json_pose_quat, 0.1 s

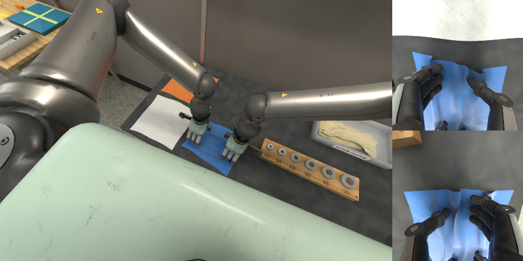R 368 -42 17, -2 1 -100, -99 13 2, 36, tips 0 -22 141, 23 32 146, 0 31 146, -23 30 146. L 385 127 18, -1 1 -100, 99 -14 -1, 46, tips 0 29 143, 23 -36 146, 0 -35 146, -23 -38 146. Base. Camera 112 25 654, 41 17 -90, 39 -92 0
{"right": {"position": [0.368, -0.042, 0.017], "rotation": [0.006, 0.659, -0.752, -0.009], "gripper": 0.036, "thumb": [0.000, -0.022, 0.141], "index": [0.023, 0.032, 0.146], "middle": [0.000, 0.031, 0.146], "ring": [-0.023, 0.030, 0.146]}, "left": {"position": [0.385, 0.127, 0.018], "rotation": [0.005, -0.755, -0.656, 0.001], "gripper": 0.046, "thumb": [0.000, 0.029, 0.143], "index": [0.023, -0.036, 0.146], "middle": [0.000, -0.035, 0.146], "ring": [-0.023, -0.038, 0.146]}, "base": [0.000, 0.000, 0.000]}

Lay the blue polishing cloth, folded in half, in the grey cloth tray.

{"right": {"position": [0.369, -0.042, 0.016], "rotation": [0.005, 0.659, -0.752, -0.009], "gripper": 0.020, "thumb": [0.000, -0.015, 0.140], "index": [0.023, 0.022, 0.145], "middle": [0.000, 0.023, 0.145], "ring": [-0.023, 0.023, 0.144]}, "left": {"position": [0.386, 0.127, 0.016], "rotation": [0.004, -0.755, -0.656, 0.001], "gripper": 0.022, "thumb": [0.000, 0.016, 0.140], "index": [0.023, -0.024, 0.145], "middle": [0.000, -0.024, 0.145], "ring": [-0.023, -0.024, 0.145]}}
